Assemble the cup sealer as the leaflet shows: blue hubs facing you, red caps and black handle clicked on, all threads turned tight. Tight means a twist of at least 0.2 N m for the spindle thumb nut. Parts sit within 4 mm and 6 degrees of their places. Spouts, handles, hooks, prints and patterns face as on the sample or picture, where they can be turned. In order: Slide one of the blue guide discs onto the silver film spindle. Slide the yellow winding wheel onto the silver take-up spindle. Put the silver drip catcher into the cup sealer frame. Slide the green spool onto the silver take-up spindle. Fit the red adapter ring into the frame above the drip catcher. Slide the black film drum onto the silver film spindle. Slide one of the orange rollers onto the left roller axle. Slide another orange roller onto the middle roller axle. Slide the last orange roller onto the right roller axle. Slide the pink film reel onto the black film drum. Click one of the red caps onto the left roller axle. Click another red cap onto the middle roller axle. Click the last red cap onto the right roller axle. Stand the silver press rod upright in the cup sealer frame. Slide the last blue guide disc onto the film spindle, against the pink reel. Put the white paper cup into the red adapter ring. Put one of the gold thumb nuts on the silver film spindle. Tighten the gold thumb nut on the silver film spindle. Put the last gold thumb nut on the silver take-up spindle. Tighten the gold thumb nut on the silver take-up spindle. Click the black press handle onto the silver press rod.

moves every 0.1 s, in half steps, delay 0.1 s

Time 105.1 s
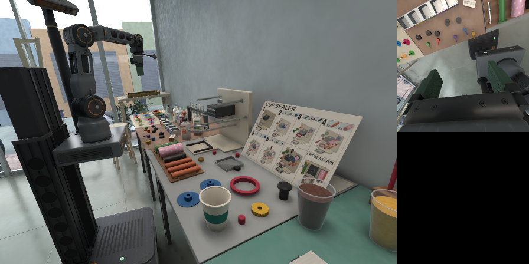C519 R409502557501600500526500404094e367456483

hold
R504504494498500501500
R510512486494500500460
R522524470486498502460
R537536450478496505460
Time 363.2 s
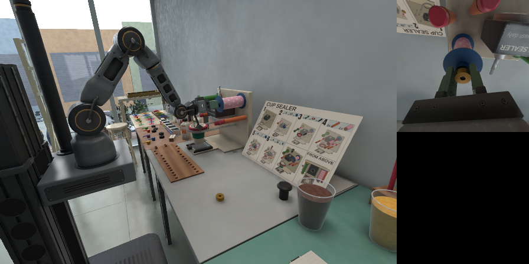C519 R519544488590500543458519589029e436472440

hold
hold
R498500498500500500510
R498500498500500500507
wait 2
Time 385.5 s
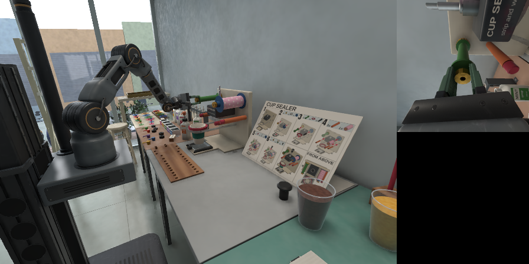C519 R495544538590499543503600495028e424482464

R500500500584500538500
R500500500582500538500
R500500500584500538500
R500500500584500538500
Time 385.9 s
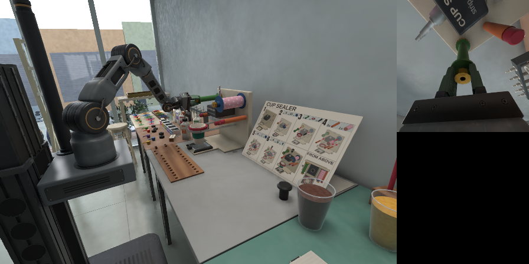C519 R495543538590499543475580554028e424482464

R500500500584500538500
R500500500584500538500
R500500500584500538500
R500500500582500538500
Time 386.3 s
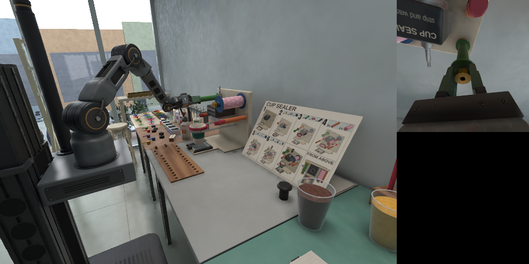C519 R495543538591499542459523588028e424482464

R498500500577500534510
R498500500547500522508
R498500500513498506500
hold
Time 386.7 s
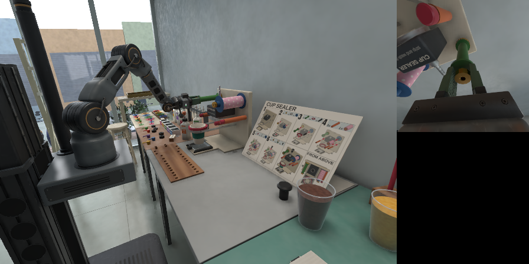C519 R495543538590499543459475588032e424482464

hold
hold
hold
hold
R502500500466500484500
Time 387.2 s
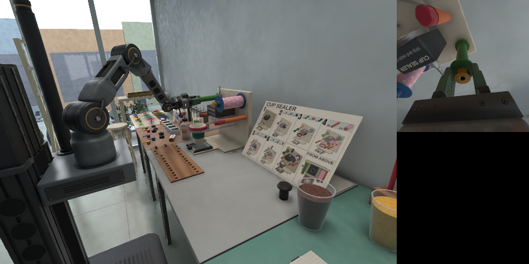C519 R495543538590499543458476587036e424482464

R500500500433500468500
R500500500421502464500
R500500500418502462500
R500500500416500462500
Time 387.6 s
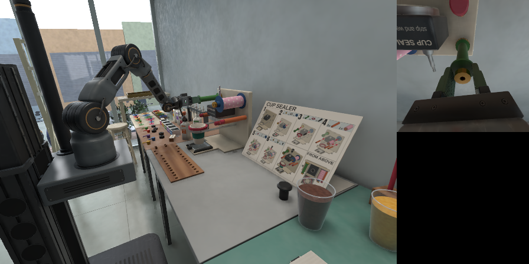C519 R495543538591499542461536584036e424482464

R500500498416500462500
R500500498416500462500
R500500500416500462500
R500500500416500462500
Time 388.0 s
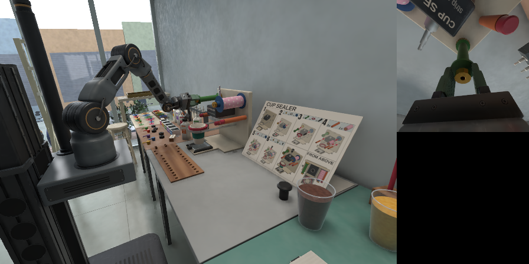C519 R495544538590499543480588544036e424482464

R500500500416500462482
R500500500416500462500
R500500500423500464500
R500500500453500478500
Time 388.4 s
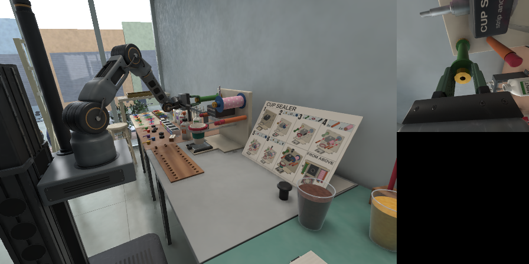C519 R495544538590499543508598484035e424482464

R500500500483500492500
hold
R500500500506500503500
R500500500537500517500
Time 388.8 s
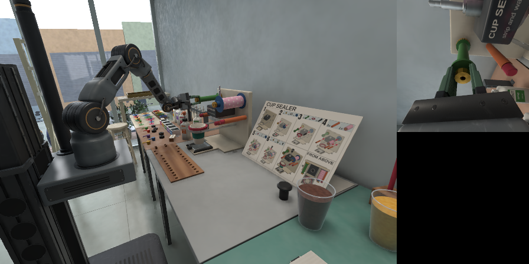C519 R495544538590499543511597478028e424482464

R500500500567500532500
R500500500580500538500
R500500500582500538500
R500500500584500538500
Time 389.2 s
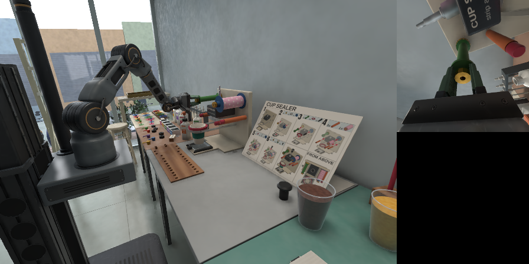C519 R495543538591499543485593533028e424482464

R500500500584500540500
R500500500584498538500
R500500500584498538500
R500500500584500538500
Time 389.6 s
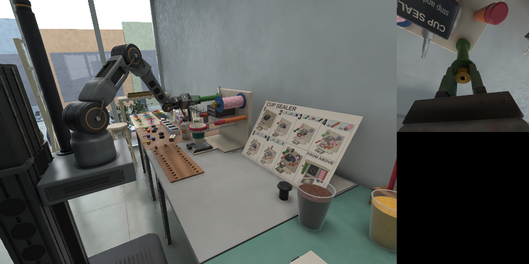C519 R495543538590499543463548580028e424482464

R500500500584500540500
R500500500582498538500
R500500500577500534510
R500500500547500522508
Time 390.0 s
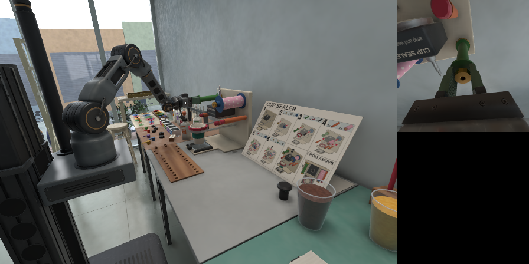C519 R495543537591499542458482589028e424482464

R500500500513498506500
hold
hold
hold
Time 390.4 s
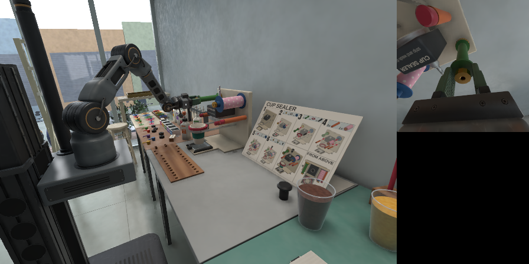C519 R495543538590499543458476587036e424482464

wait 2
R500500500466500484500
R500500500433500468500
R500500500421500464500
R500500500418502462500
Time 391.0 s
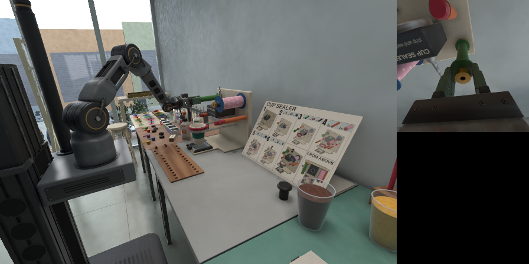C519 R495544538590499543457511590036e424482464

R500500500416500462500
R500500500416500462500
R500500500416500462500
R500500500416500462500
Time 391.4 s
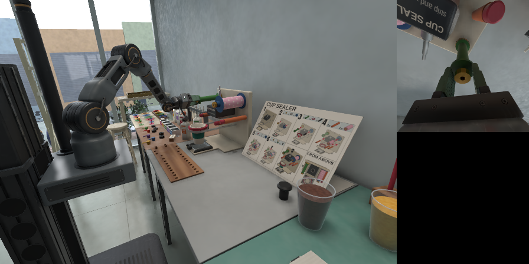C519 R495543538590499543471572563036e424482464

R500500500416500462500
R500500500418500462482
R500500500416500460500
R500500500423500464500
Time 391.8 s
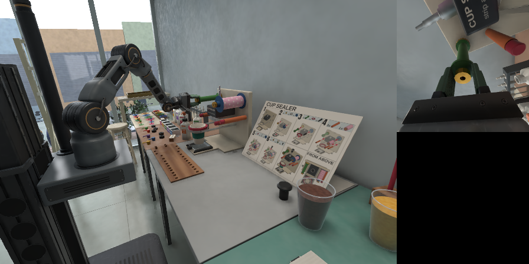C519 R495544538590499543498600506036e424482464

R500500500453500478500
R500500500483500494500
hold
R500500500506500503500
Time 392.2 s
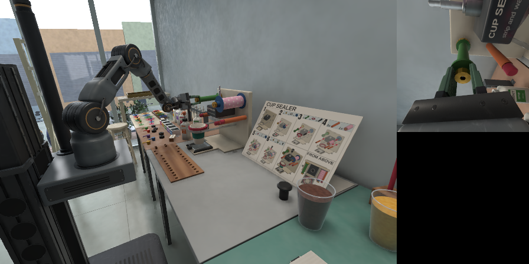C519 R495544538590499543512597477029e424482464

R500500500536500515500
R500500500566500530500
R500500500580500538500
R500500500584500538500
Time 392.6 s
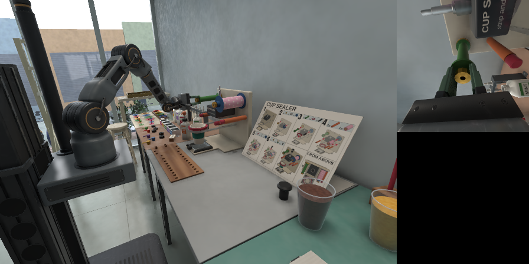C519 R495543538590499543496599510028e424482464

R500500500584500538500
R500500500582500538500
R500500500584500538500
R500500500584500538500
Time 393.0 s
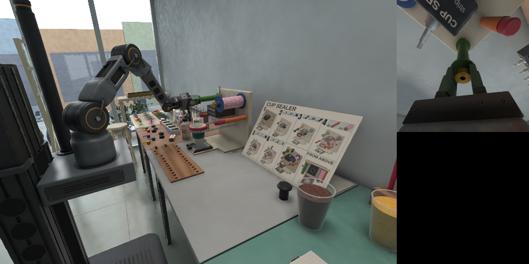C519 R495543538591499542470569566028e424482464

R500500500584500538500
R500500500584498538500
R500502500584498538500
R500502500577500536510
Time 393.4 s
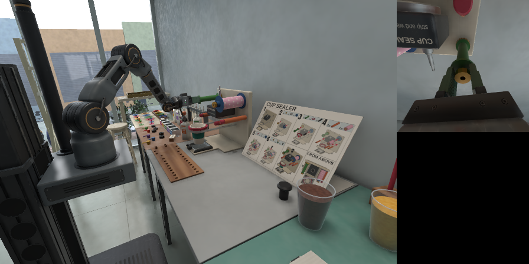C519 R495543538590499543458515590028e424482464

R500502500545500522508
hold
R498502500500500500500
hold
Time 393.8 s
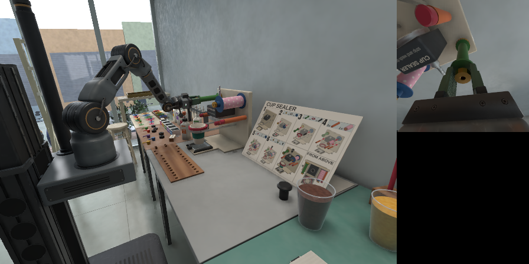C519 R495544538591500542459475588037e424482464

R500498500
hold
hold
hold
R500500500466500484500
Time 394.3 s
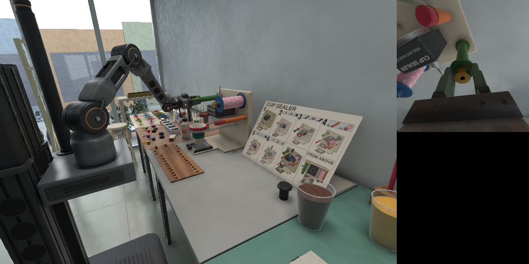C519 R495543538591499542459476588036e424482464

R500500500431500469500
R500500500421500464500
R500500500418500462500
R502500498416500462500
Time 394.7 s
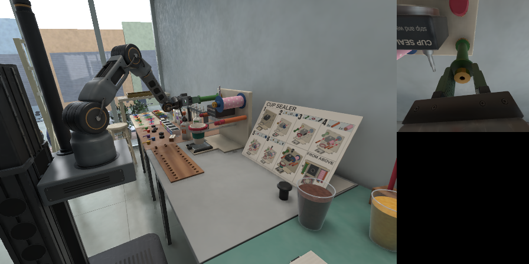C519 R495543538591499542461536584036e424482464

R502500498416500462500
R500500500416500462500
R500500500416500462500
R500500500416500462500
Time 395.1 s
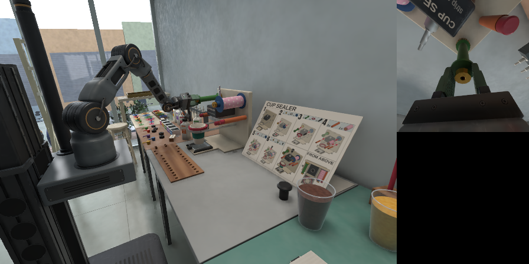C519 R495544538590499543480588543036e424482464

R500500500416500462482
R500500500416500462500
R500500500423500466500
R500498500453500478500
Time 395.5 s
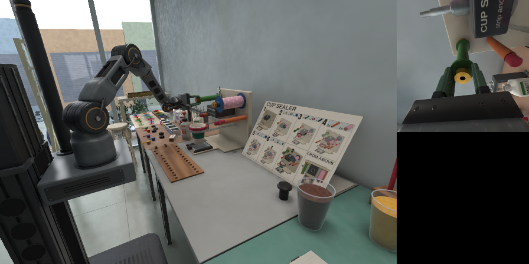C519 R495544538590499543508598484036e424482464

hold
R500500500498500498500
R500500500504500503500
R500500500534500516500
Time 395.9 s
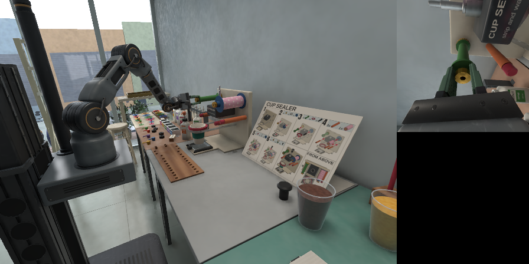C519 R495544538590500543511597478029e424482464

R500500500568500529500
R500500500582500538500
R500500500584500538500
R500500500584500538500
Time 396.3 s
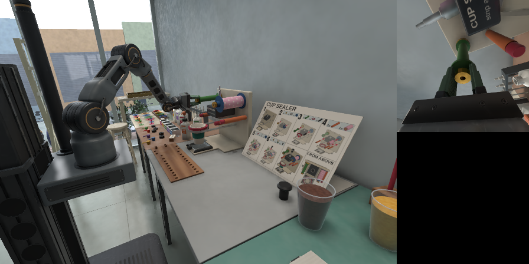C519 R495543538590499543485593533029e424482464

R500500500584500538500
R500500500584500538500
R500500500584500538500
R500500500584500538500
